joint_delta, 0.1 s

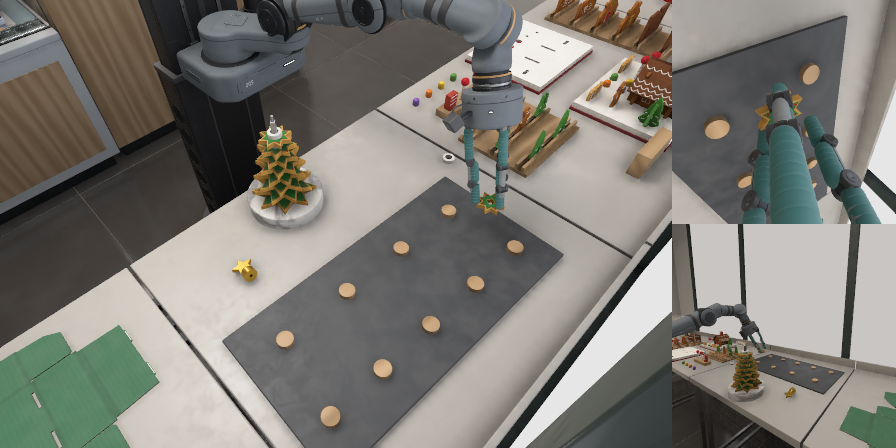R joints -35 31 63 29 -39 78 -134, 809 56 86, 39 -23 -89, 83 52 23, 42. Torso joints 663. Base. Camera 1045 -551 725, -48 43 -77, 70 72 -3

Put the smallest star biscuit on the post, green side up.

R494507504502502492504496 T522
